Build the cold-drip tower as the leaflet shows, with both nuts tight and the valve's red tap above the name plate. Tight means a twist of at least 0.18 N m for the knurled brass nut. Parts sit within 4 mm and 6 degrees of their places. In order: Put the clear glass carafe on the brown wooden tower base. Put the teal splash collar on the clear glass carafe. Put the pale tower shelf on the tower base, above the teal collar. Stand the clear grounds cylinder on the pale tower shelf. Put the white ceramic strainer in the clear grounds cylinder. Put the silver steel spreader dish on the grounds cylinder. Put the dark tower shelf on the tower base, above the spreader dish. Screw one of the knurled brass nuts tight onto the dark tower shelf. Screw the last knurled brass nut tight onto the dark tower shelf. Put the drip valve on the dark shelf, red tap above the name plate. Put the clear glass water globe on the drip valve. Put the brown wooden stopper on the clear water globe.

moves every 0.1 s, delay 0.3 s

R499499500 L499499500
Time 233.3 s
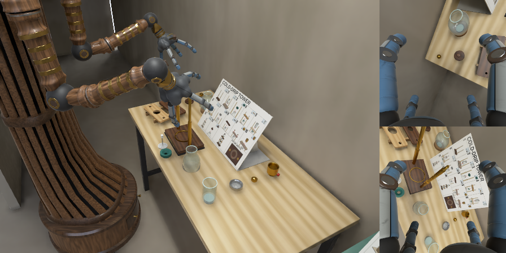C535 R492643504537573558584501446195t500390679i609500679m500609679r391500679e372629486 L480661658556583495496497400195t500610679i610500679m500390679r390500679e352630614

hold
L501497499
L503494498501501499500
L506491497501503498500
L509487496501504498500
L512483495502504498500
L514480494502505497500
L516476494503506497500
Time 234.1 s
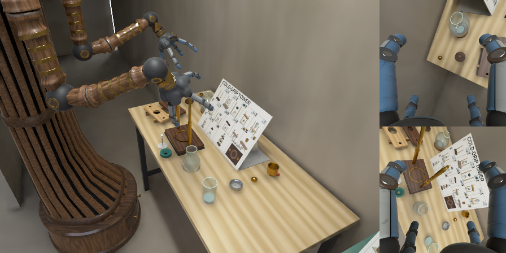C535 R492643504537573558584501446195t500390679i609500679m500609679r391500679e372629486 L482659657557582495494497400195t500610679i610500679m500390679r390500679e353630614

L518472494504507496500
L519469494504507496500
L519466494505508496500
L519463494506509495500
L519460494507510495500e524497512
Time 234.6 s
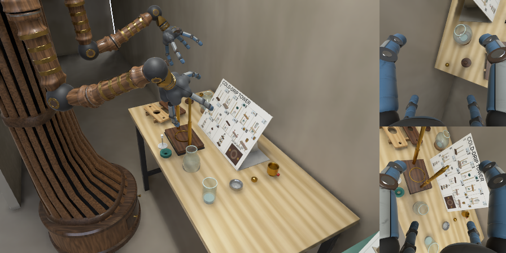C535 R492643504537573558584501446195t500390679i609500679m500609679r391500679e372629486 L491648654561579493484503401195t500610679i610500679m500390679r390500679e361630616

L518457495508510495500e525495516
L519450497511512495500e529494521
L518446497513513495500e531492524
L513452497512512495500e527492523
L510455497512512496500e525491524
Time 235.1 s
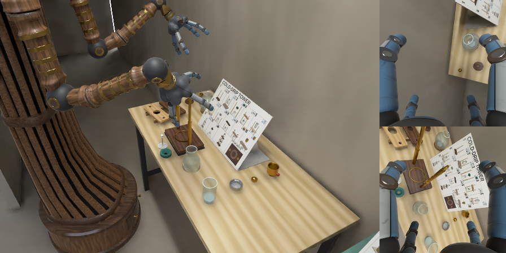C535 R492643504537573558584501446195t500390679i609500679m500609679r391500679e372629486 L501629651566575491469516406195t500610679i610500679m500390679r390500679e373629620

L507455499514513496500e524489527
L504456500515513497500e523487529
L501458501516512498500e521485531
L499459503517511498500e519484533
L498461505517511498500e516483535
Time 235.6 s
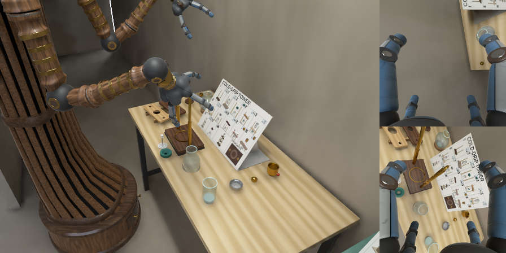C535 R492643504537573558584501446195t500390679i609500679m500609679r391500679e372629486 L509602649570571493451541424195t500610679i610500679m500390679r390500679e387624634

L497463507518512498500e514481537
L495466509518512499500e511480538
L493469509518511500500e508479539
L493473507518512500500e504478539
L495477505518513500500e500477539
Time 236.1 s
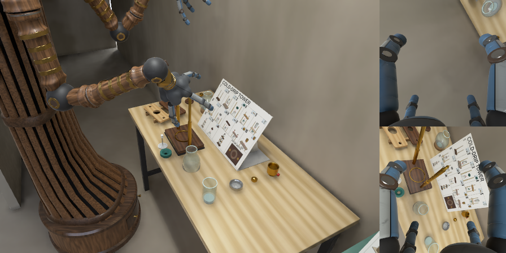C535 R492643504537573558584501446195t500390679i609500679m500609679r391500679e372629486 L509580652572569501439565454195t500610679i610500679m500390679r390500679e397615652

L497482503517513500500e497476539
L496487502517513501500e494475539
L494492502516513503500e492475537
L492497503516513504500e489474535
L490501504515513505500e486474534
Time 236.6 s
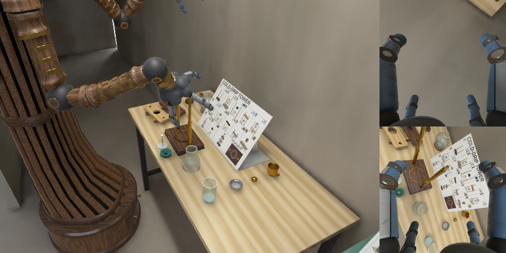C535 R492643504537573558584501446195t500390679i609500679m500609679r391500679e372629486 L507567656574567509433574494195t500610679i610500679m500390679r390500679e398603673

L488505506514512506500e484474532
L487509507513511507500e483474530
L485512508513510508500e482475528
L483514510512509508500e481476525
L482515511511509509500e480476524
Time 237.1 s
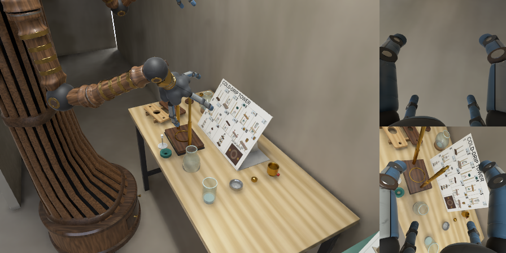C535 R492643505537573558584501446195t500390679i609500679m500609679r391500679e372629486 L503567659571569513431565533195t500610679i610500679m500390679r390500679e391589693

L481516511509508509500e481476521
L480517511508507509500e481478518
L479517511508507509500e482479516
L480517511507506509500e483480514
L480516511506505509500e484482512
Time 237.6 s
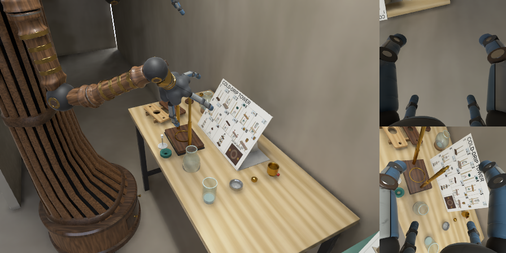C535 R492643505537573558584501446195t500390679i609500679m500609679r391500679e372629486 L494576665563576518431544557195t500610679i610500679m500390679r390500679e379576706

L481515511505504508500e485483510
L482513509504504507500e487485509
L483511508503503506500e489487507
L485509507502502506500e491489506
L488508505502502505500e493491504
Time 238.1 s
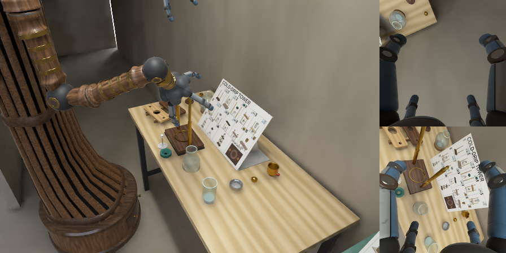C535 R492643505537573558584501446195t500390679i609500679m500609679r391500679e372629486 L483586672552582522432525569195t500610679i610500679m500390679r390500679e368566714

L490506504502502504500e495493503
L492503502e497495502
L495501501
L498500500500500501500
L499499499
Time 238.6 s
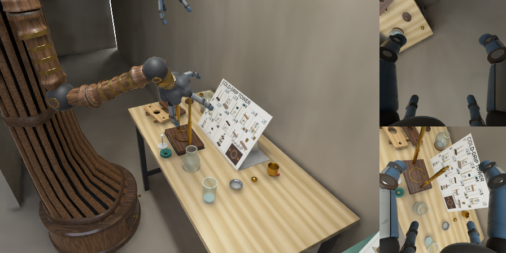C535 R492643505537573558584501446195t500390679i609500679m500609679r391500679e372629486 L476592677545586524434515574195t500610679i610500679m500390679r390500679e362561717

hold
hold
hold
hold
L498498498
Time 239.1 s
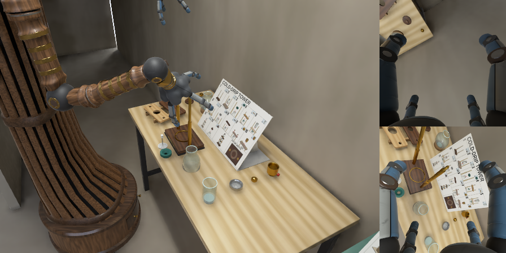C535 R492643505537573558584501446195t500390679i609500679m500609679r391500679e372629486 L475592677544587524434514574195t500610679i610500679m500390679r390500679e361560717

L497498497
hold
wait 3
R500498499
R501495500500499499500 L499498499
R503491502499498498500
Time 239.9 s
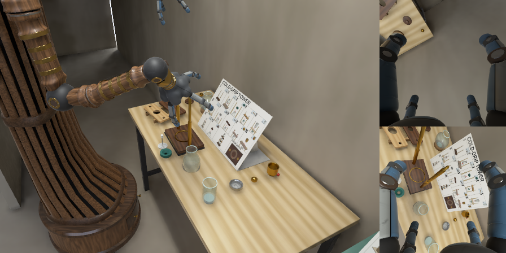C535 R492643505537573558584501446195t500390679i609500679m500609679r391500679e372629486 L475592677544587524434514574195t500610679i610500679m500390679r390500679e361560717

R505487503499497497500
R507484504498497496500
R508480505498496496500
R508477507498495495500e515495486
R509474508497494494500
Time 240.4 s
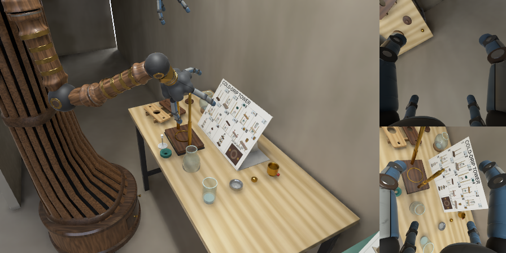C535 R494639506537573558586498448195t500390679i609500679m500609679r391500679e374629485 L475592677544587524434514574195t500610679i610500679m500390679r390500679e361560717

R508473507496494494500
R507472510496493494500e520493482
R506471511495492494500e520492478
R505471510495491493500e521490478
R503471511495491493500e521489478
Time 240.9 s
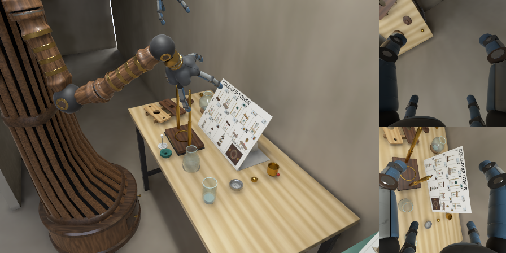C535 R500625511538573557590486458195t500390679i609500679m500609679r391500679e382627479 L475592677544587524434514574195t500610679i610500679m500390679r390500679e361560717

R500473511494491494500e521488476
R497475511493490494500e521486474
R494478511492489494500e520485473
R491482510491489495500e520483472
R489486508491489496500e519481471
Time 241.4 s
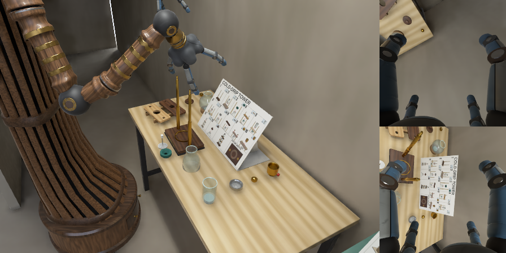C535 R502610517537575554593471476195t500390679i609500679m500609679r391500679e393621467 L475592677544587524434514574195t500610679i610500679m500390679r390500679e361560717

R487489507491489497500e517480470
R485493504490490498500e516479470
R482497502489490499500e514478470
R480501500489490499500e513477470
R479505497489490500500e511476470
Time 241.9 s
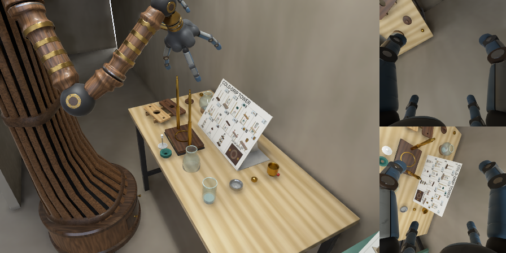C535 R497603522533582547592461502195t500390679i609500679m500609679r391500679e402612451 L475592677544587524434514574195t500610679i610500679m500390679r390500679e361560717

R478508494489490501500e510476471
R477509491489491502500e508475472
R476512489489492503500e507475474
R476513487490492504500e505476475
R476514484490493504500e504477476
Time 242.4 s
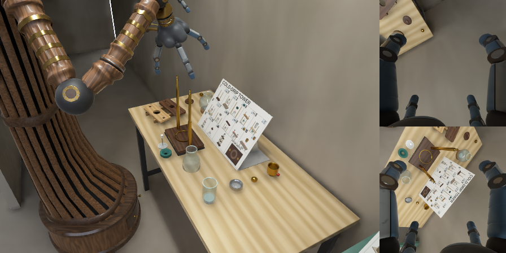C535 R486606521527590533589463527195t500390679i609500679m500609679r391500679e408600435 L475592677544587524434514574195t500610679i610500679m500390679r390500679e361560717

R477513483490493504500e503477478
R477513482491494504500e502478481
R478513482491495505500e502479482
R479512482492496505500e501481485
R481510483493496504500e500483486
